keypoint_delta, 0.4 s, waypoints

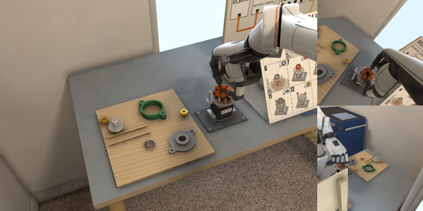R 164 521 630, 1 100 1, -34 -1 94, 28, tips 23 33 159, 23 99 161, 9 64 89, -14 61 79, -31 59 72. Camera 635, -5 67 74, 100 7 0

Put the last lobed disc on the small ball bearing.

R500501500494501516505501486t502515495i503486494m500500501r500500499l501500500
